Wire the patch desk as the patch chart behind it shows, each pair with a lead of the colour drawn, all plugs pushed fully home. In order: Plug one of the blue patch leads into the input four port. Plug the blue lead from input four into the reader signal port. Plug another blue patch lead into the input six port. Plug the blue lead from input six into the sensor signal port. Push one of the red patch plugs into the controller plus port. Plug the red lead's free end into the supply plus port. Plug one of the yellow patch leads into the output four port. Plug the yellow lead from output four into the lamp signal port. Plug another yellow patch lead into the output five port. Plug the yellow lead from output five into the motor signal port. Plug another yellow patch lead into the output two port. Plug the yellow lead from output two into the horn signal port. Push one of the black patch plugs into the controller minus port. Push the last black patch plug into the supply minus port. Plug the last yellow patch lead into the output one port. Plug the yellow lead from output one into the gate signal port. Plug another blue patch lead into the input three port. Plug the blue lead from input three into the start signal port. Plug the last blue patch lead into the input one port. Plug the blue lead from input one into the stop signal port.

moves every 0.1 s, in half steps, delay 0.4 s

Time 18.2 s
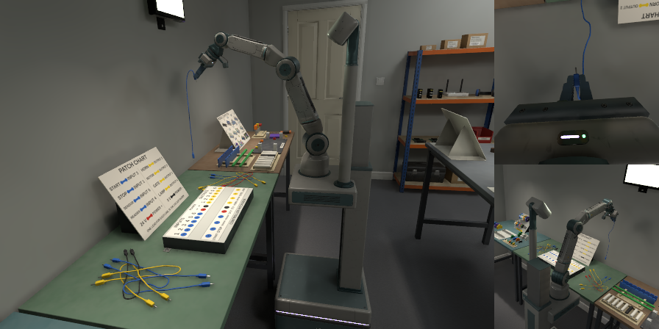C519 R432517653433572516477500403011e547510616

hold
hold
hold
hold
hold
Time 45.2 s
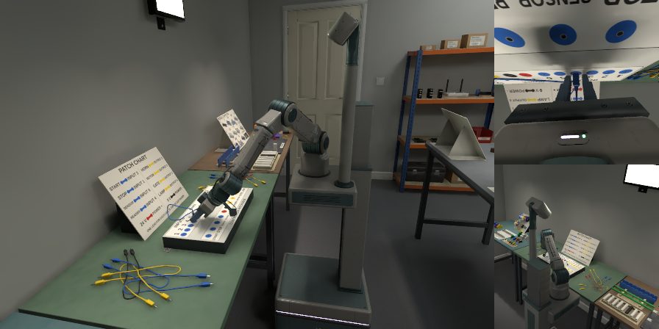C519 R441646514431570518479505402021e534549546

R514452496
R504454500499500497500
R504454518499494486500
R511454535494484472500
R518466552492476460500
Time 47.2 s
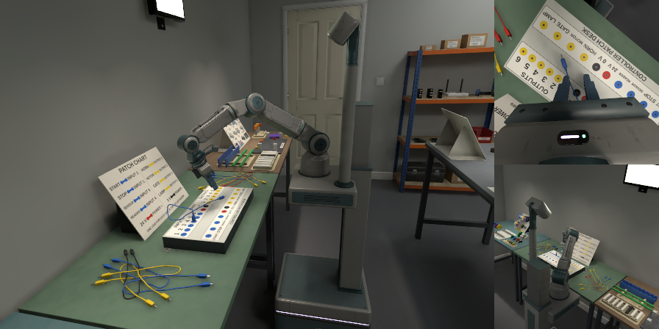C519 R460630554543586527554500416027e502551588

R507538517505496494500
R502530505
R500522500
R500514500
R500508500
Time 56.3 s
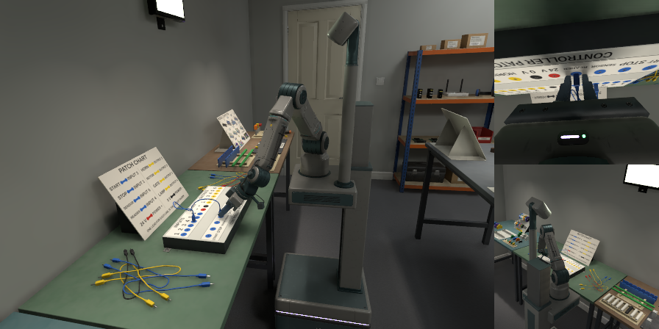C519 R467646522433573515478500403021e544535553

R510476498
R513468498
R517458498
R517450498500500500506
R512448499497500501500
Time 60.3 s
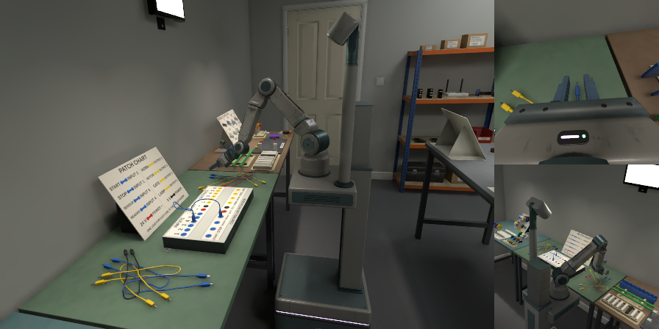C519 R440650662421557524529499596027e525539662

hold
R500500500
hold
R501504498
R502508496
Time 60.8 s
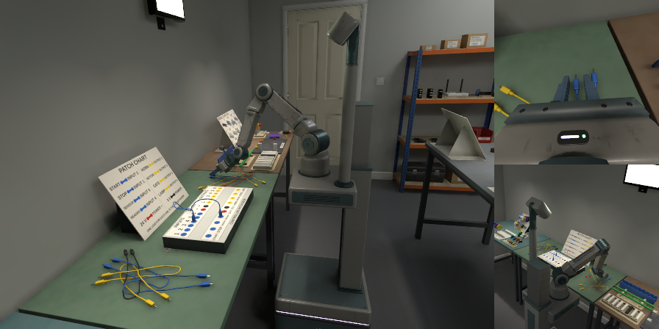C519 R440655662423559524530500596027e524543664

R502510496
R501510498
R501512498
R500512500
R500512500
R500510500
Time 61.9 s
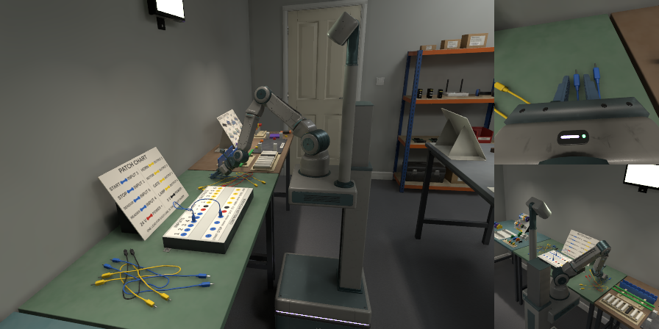C519 R441660661423559524530500596027e521547666

hold
hold
hold
R500500500500500500473
hold
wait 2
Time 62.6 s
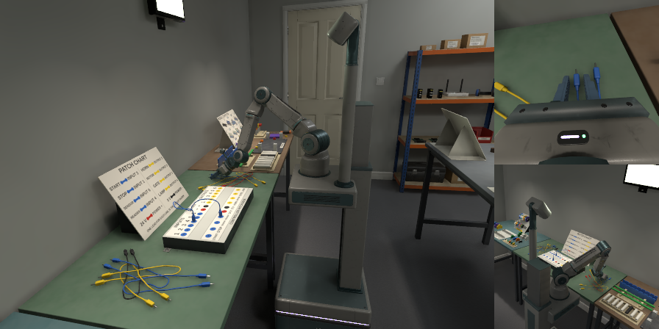C519 R441660661423559524530500596027e521547666

hold
hold
R500480500503500504500
R500454500507496504500
R501422498518486500500
R501400498530476495500
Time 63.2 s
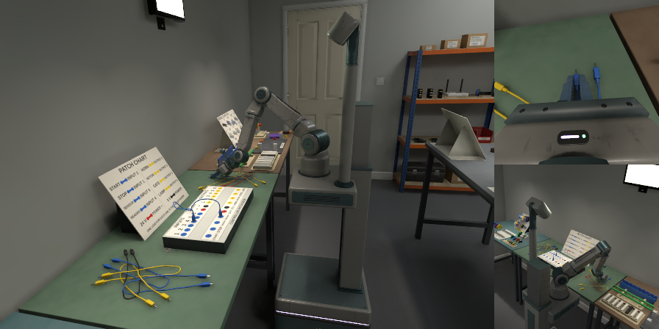C519 R441660661423559524530500596011e521547666

R502400496539466486500
R500410496544460480500
R500420496546460477500
R500424496546460477500
R502422496546460477500
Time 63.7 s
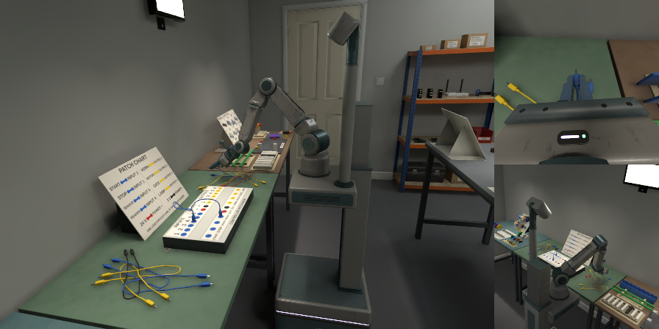C519 R441639661420556522513479597011e531530656

R502420496546460477500
R500420496546460477500
R500422496545460479500
R500420496543458478500
R502418496543456478500
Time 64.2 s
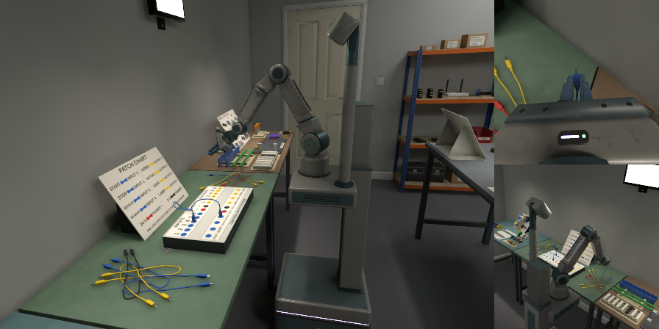C519 R441618660426564519470442576011e543515637

R502416496543456478500
R502414496543456478500
R501414494542456477500
R501414494539456478500
R500414496539456478500
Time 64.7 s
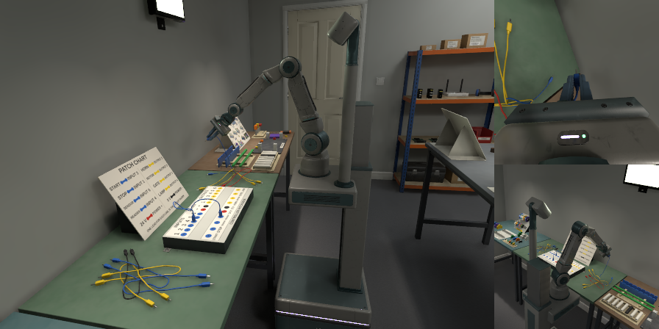C519 R442596659432571519434430528011e554509628

R502412496537454477500
R500412496537452477500
R500410496537450477500e503500508
R501408494535450476500
R502406496534450477500
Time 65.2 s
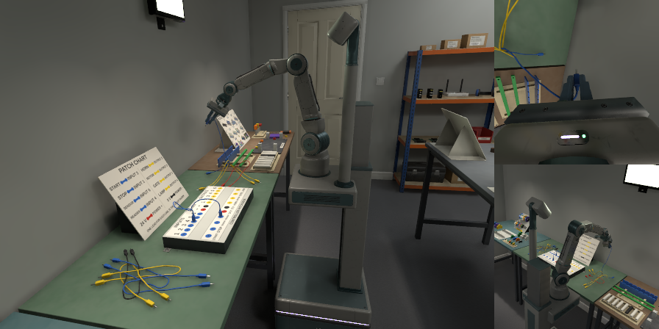C519 R442572657440578519421446473011e560507625

R500406496534448477500
R501402494534450477500
R501392494531454485500
R501384494528462494500
R503394495520478501500
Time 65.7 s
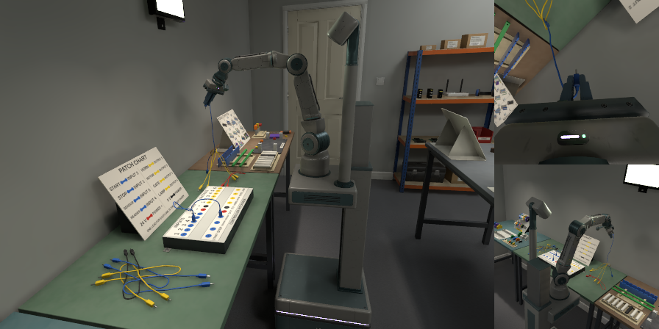C519 R442547656449584520438479425011e558507627

R503414495510492507500
R499440497503498506500
R500462500
R498482499
R500494500
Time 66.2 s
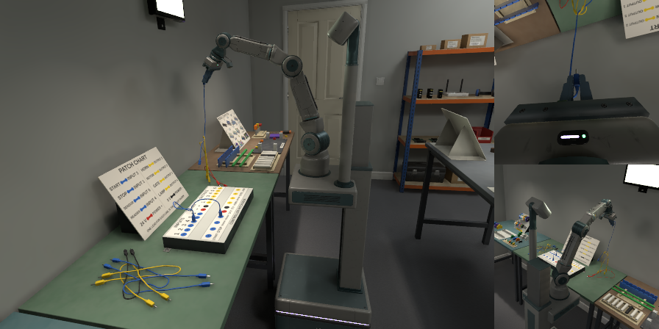C519 R443519654447582523461500408011e553509629

hold
hold
hold
hold
hold
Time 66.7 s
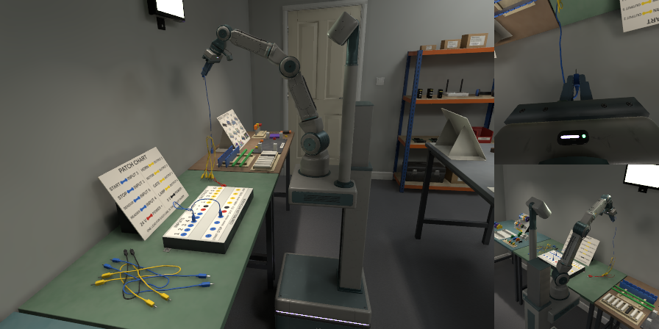C519 R443514654446581523461500408011e550510630

hold
hold
hold
hold
hold
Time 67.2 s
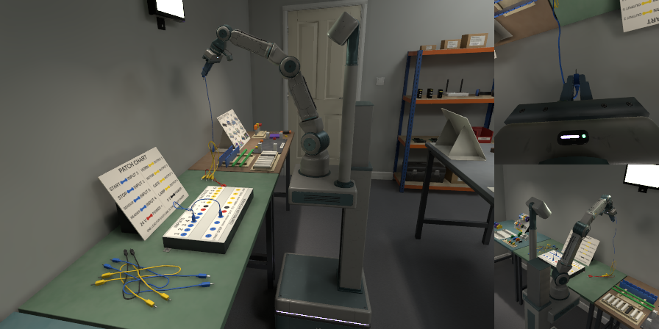C519 R443514654446581523460500408011e550510630

hold
hold
hold
hold
hold
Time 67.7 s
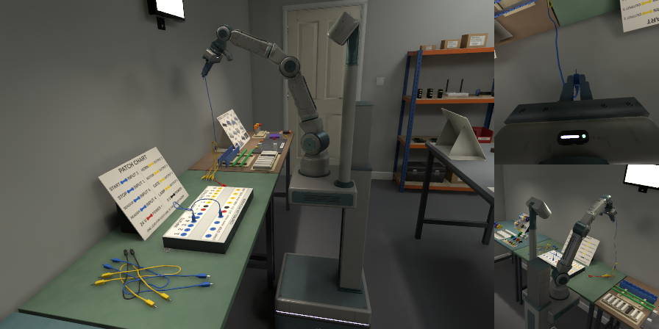C519 R443514654446581523460500408011e550510630

hold
hold
hold
hold
hold
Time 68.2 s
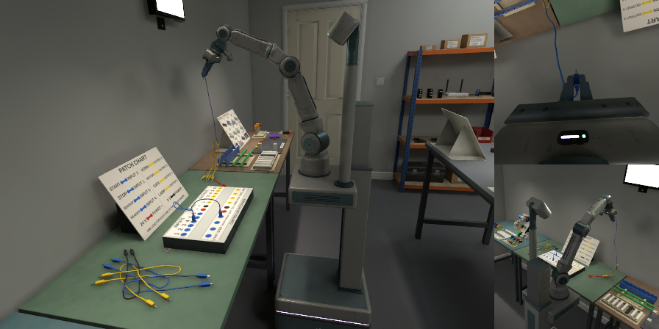C519 R443514654446581523460500408011e550510630

hold
hold
hold
hold
hold
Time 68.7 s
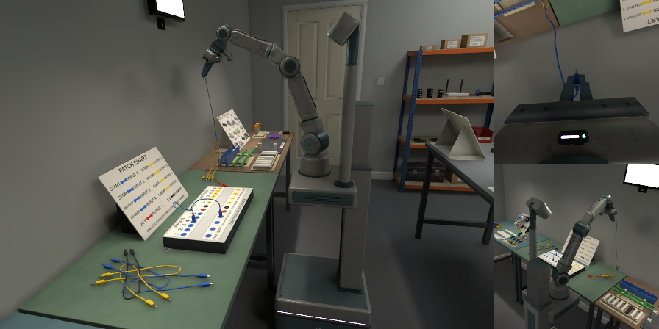C519 R443514654446581523460500408011e550510630

hold
R508500497
R514500494499500497500
R525498491498500495500
R531500489497498494500
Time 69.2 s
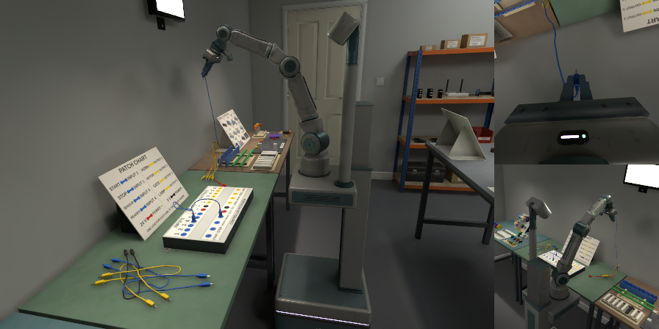C519 R443514654446581523460500408011e550510630

R541500486496500491500
R550498483496500491500
R552498482497500489500
R552498482497500489500
R552498482495500488500
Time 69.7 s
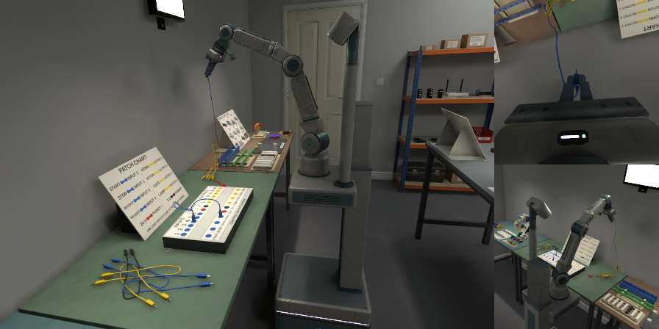C519 R450514651450584521461500408011e555508627

R552496482495500488500
R551496484496500491500
R550494483496500491500
R545492483496500491500
R536492487497500492500
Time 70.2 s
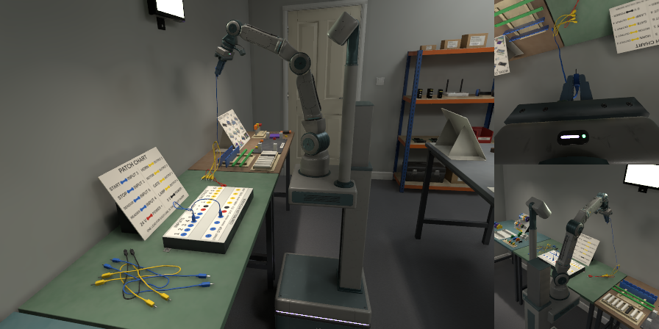C519 R464514647458589518461500408011e563506622

R527490492498500495500
R519488494498500495500
R510492498
hold
hold
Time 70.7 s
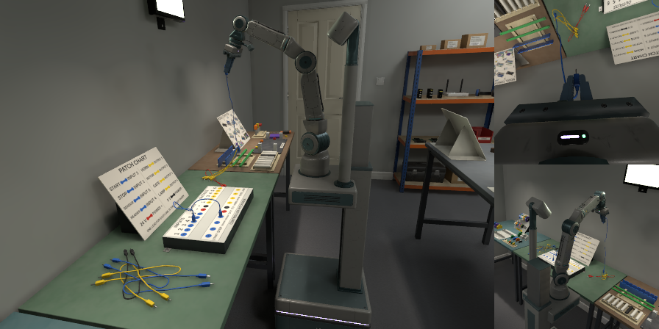C519 R475512643464592515461500408011e569504617

R500498500
hold
hold
hold
hold
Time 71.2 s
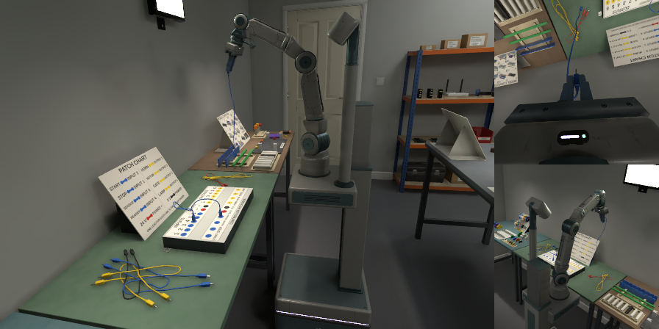C519 R476511642466593515461500408011e568505618

hold
hold
hold
hold
hold
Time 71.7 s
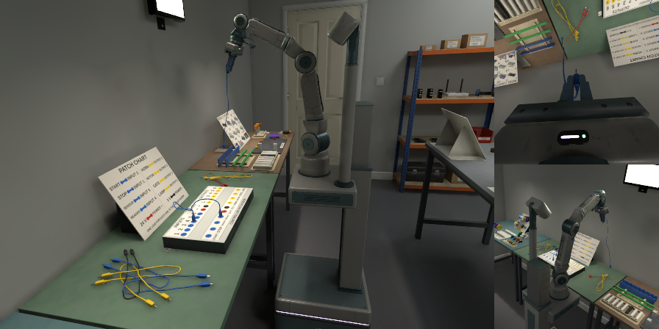C519 R476511642466593515461500408011e568505618

hold
hold
hold
hold
hold
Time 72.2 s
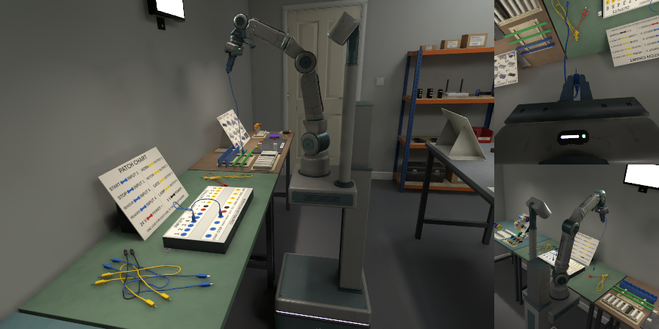C519 R476510642466593515461500408011e568505618

hold
hold
hold
hold
hold
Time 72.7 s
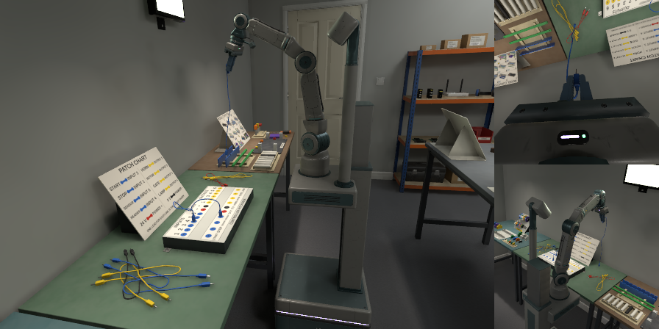C519 R476510642466593515461500408011e568505618

hold
hold
hold
hold
hold
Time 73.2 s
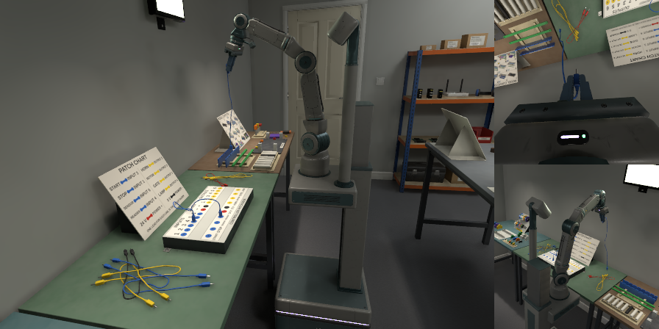C519 R476511642466593515461500408011e568505618

hold
hold
hold
hold
hold
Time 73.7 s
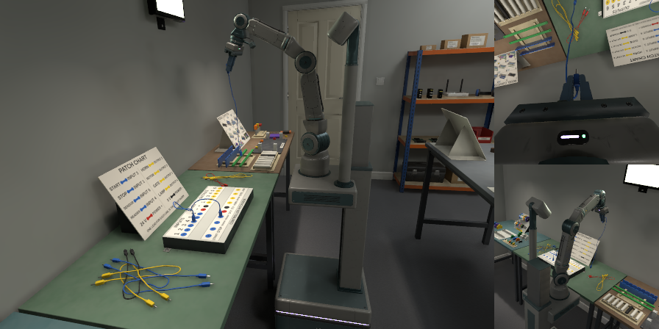C519 R476510642466593515461500408011e568505618

hold
hold
hold
hold
hold
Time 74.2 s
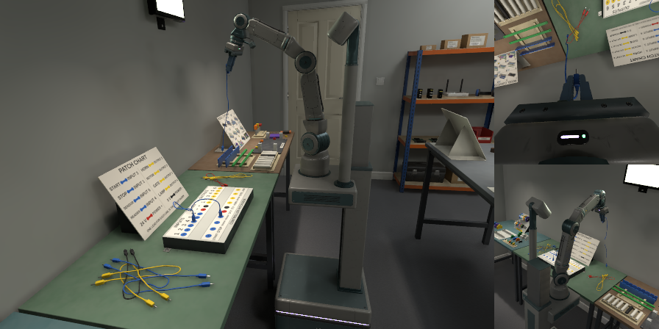C519 R476511642466593515461500408011e568505618

hold
hold
hold
hold
hold
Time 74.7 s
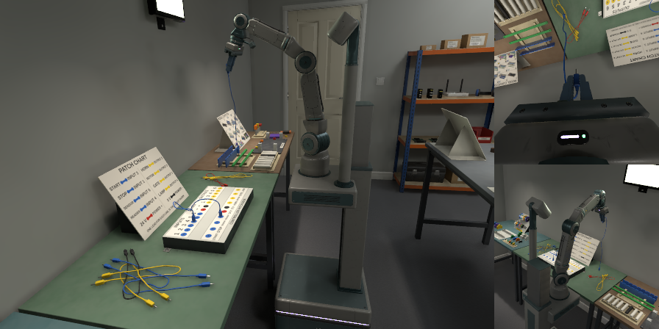C519 R476511642466593515461500408011e568505618

hold
hold
hold
hold
hold
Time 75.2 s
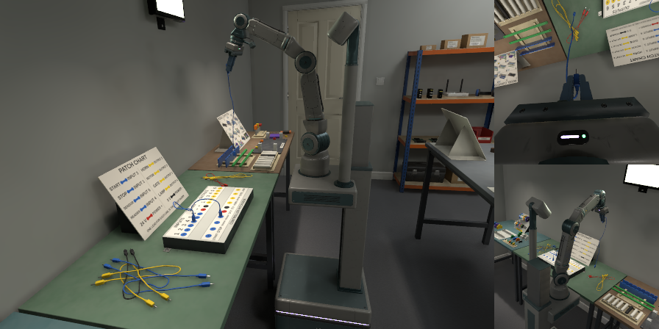C519 R476511642466593515461500408011e568505618

hold
hold
hold
hold
hold
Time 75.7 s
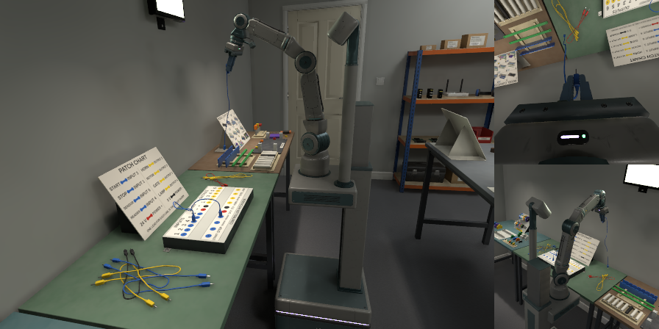C519 R476511642466593515461500408011e568505618

hold
hold
hold
hold
hold
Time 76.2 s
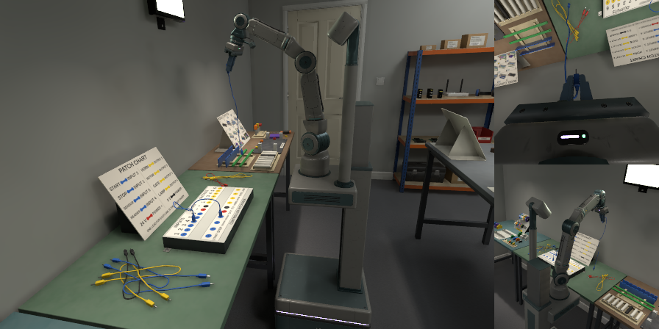C519 R476511642466593515461500408011e568505618

hold
hold
hold
hold
hold
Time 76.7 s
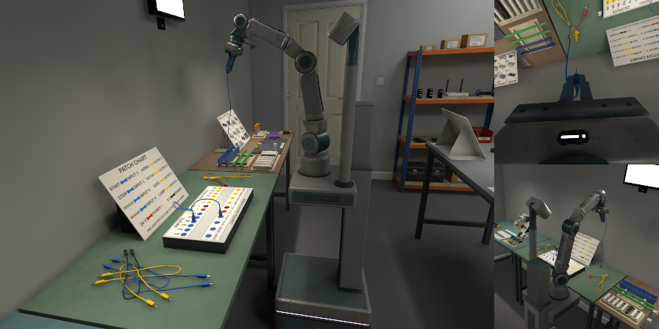C519 R476511642466593515461500408011e568505618

hold
hold
hold
hold
hold
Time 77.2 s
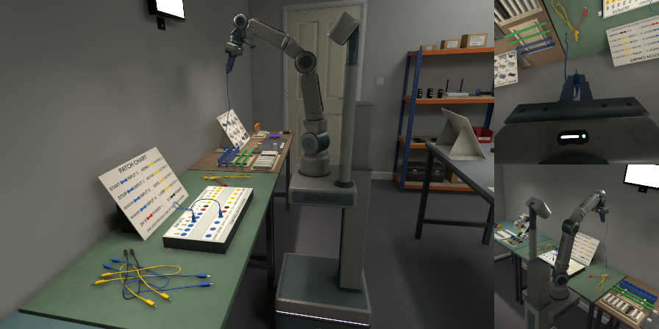C519 R476511642466593515461500408011e568505618

hold
hold
hold
hold
hold
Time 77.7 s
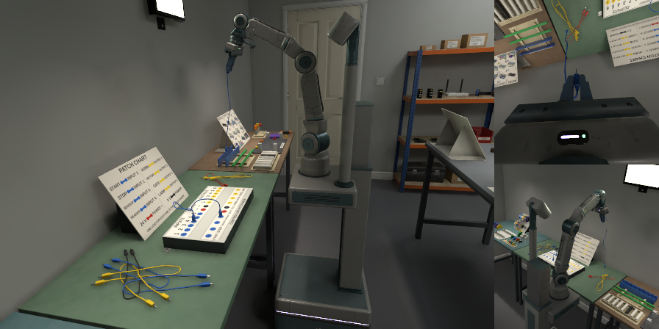C519 R476511642466593515461500408011e568505618

hold
hold
hold
hold
hold
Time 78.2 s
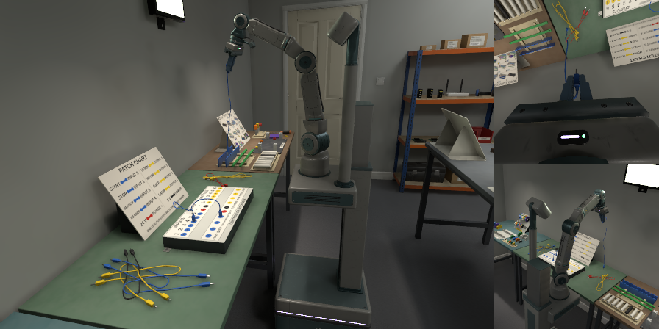C519 R476511642466593515461500408011e568505618

hold
hold
hold
hold
hold
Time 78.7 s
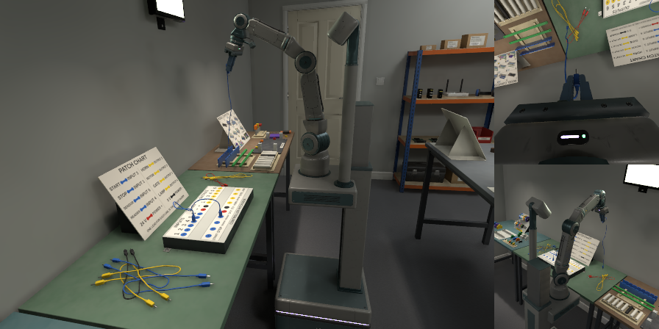C519 R476511642466593515461500408011e568505618

hold
hold
hold
hold
hold
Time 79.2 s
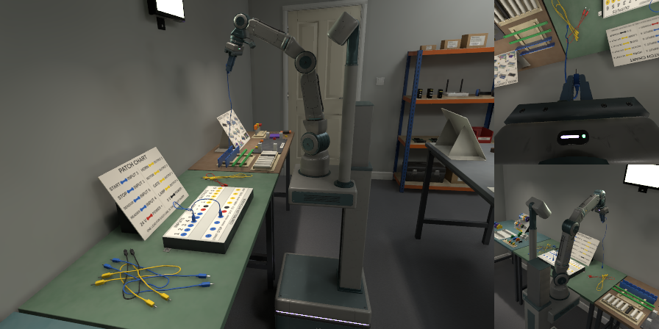C519 R476510642466593515461500408011e568505618

hold
hold
hold
hold
hold
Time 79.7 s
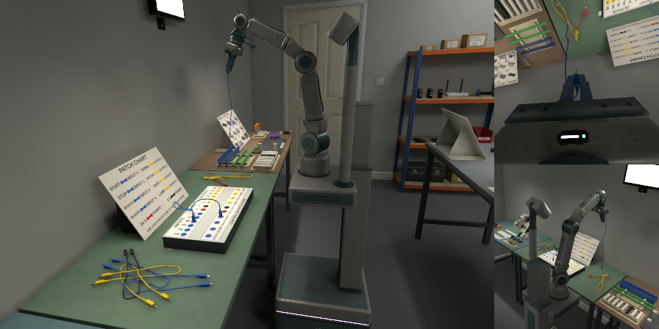C519 R476511642466593515461500408011e568505618

hold
hold
hold
hold
hold
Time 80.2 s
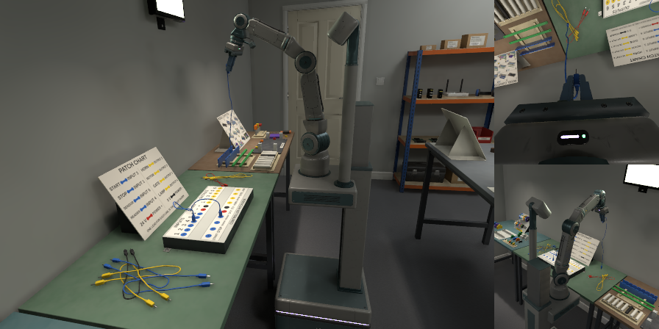C519 R476511642466593515461500408011e568505618

hold
hold
hold
hold
hold
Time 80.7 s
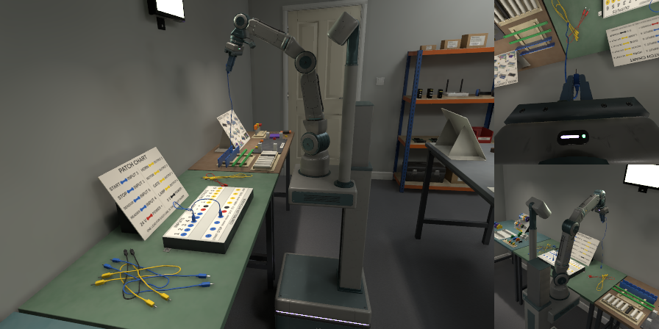C519 R476511642466593515461500408011e568505618

hold
hold
hold
R500502491
R500504482
R501506471
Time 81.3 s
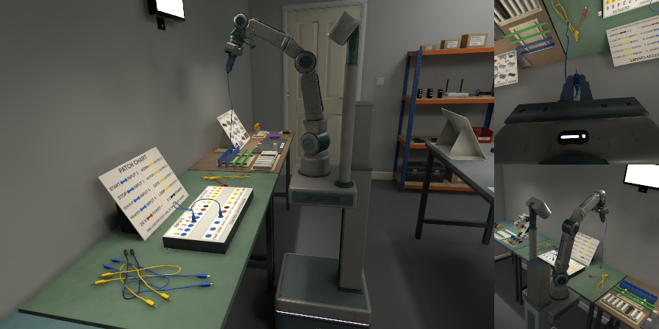C519 R476511642466593515461500408011e568505618

R502510462
R501512451
R501516442
R501520430
R499522420
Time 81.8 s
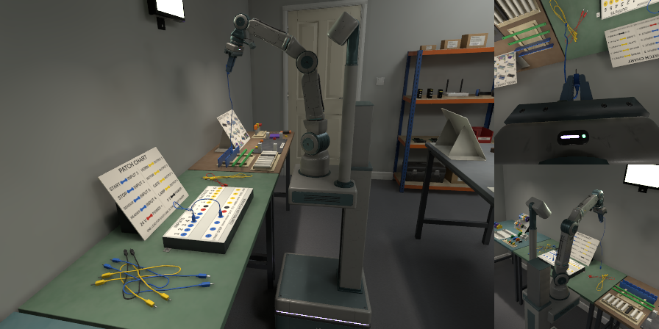C519 R476512637466593515461500408011e570504615

R496526412
R494530409
R494534404
R492536403
R490540407
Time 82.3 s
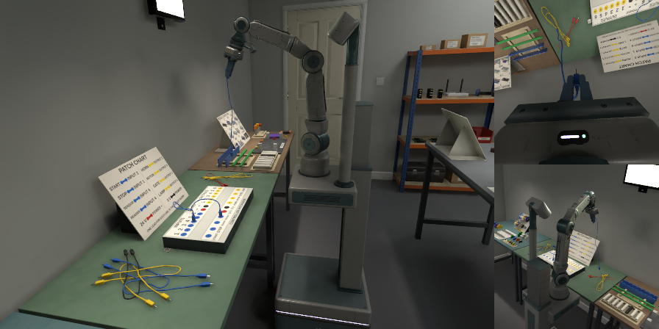C519 R476518617466593515461501408011e574504610

R487542412
R486546420
R483550425
R480552431e458506519
R479554437e451508520
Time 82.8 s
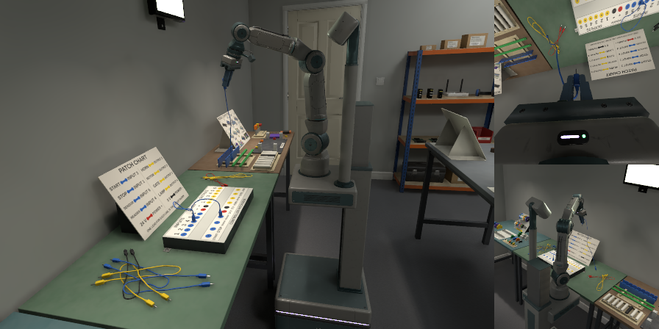C519 R474528592466593515461501408011e572504609

R475554444497500501500e446512517
R473558440
R464568431
R458580421
R455590418
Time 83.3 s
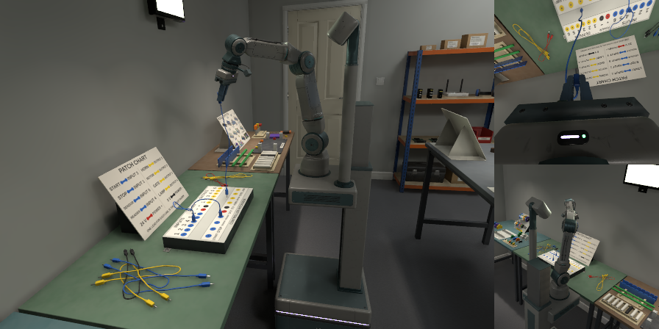C519 R468542574466593515461500408011e560506613

R460596422
R464602431
R467608438e431540473
R471612444502500505500e439540470
R472616449503500511500e449540464
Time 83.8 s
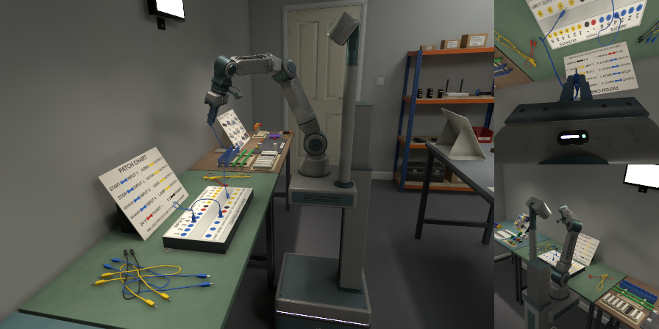C519 R458564554466593515461500408011e537514610

R474616450507498517500e458540455
R473614452508498520500e461540446
R476616456508500523500e465542441
R480618465508500523500e467548442
R485614476505500516500e469548452
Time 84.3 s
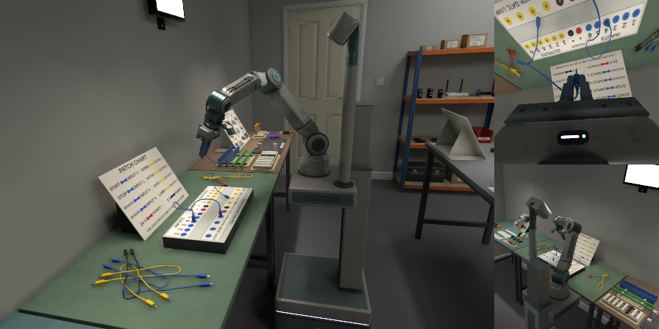C519 R450595538459590518461500408011e521525600

R490604488503500508500e469546464
R496588495e475538475
R498570499e480532483
R500552500e486524488
R501538503e489518492
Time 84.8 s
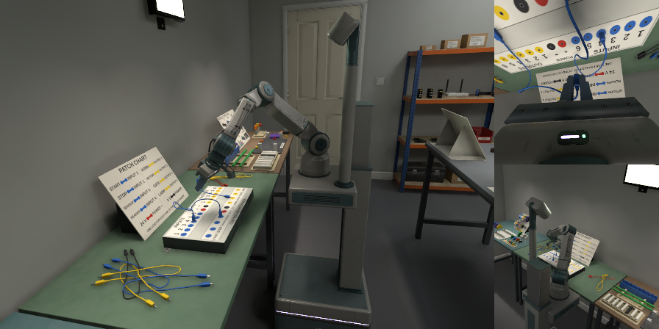C519 R445626529446581523461500408011e512538586

R501524503
R499514502
R499506502
hold
hold
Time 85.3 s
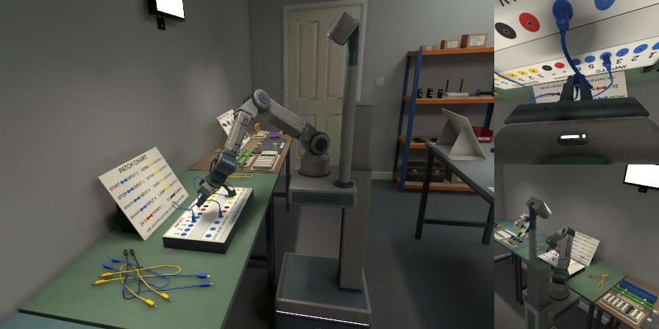C519 R445639529446581523461500408011e508544582

hold
hold
hold
hold
hold
